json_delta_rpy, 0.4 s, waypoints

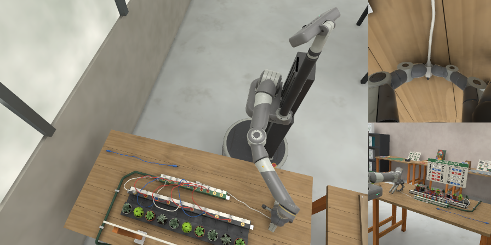R -126 741 8, 2 6 -100, -27 -96 -7, 7, tips 0 -17 158, 30 125 157, 0 12 160, -30 125 157. Base. Camera 185 1044 1547, 22 -45 -86, -95 -29 -9

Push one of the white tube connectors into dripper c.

{"arm": {"position": {"x": 0.1, "y": 0.5, "z": -1.1}, "rotation": {"roll": 0.3, "pitch": -0.1, "yaw": 0.0}, "grip": 0.00, "thumb": {"thumb_x": 0.0, "thumb_y": 4.9, "thumb_z": -1.9}, "index": {"index_x": 0.0, "index_y": -5.1, "index_z": 4.9}, "middle": {"middle_x": 0.0, "middle_y": -7.4, "middle_z": -2.6}, "ring": {"ring_x": 0.0, "ring_y": -9.1, "ring_z": 7.6}}, "base": {"forward": -0.2, "left": 0.0, "turn_left": 0.0}}
